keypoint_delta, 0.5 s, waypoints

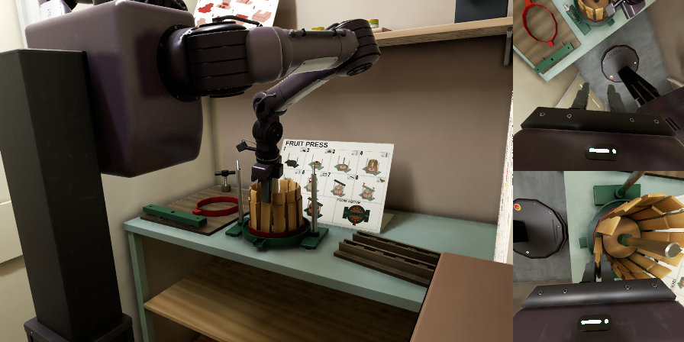R 12 330 1031, -6 97 22, 46 -17 87, 8. L -210 16 1012, 0 100 0, 30 0 -95, 34. Base. Camera 495, -1 23 97, 100 5 0

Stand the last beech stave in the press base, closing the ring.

R486508553518501455511511442 L499500501 B500500500
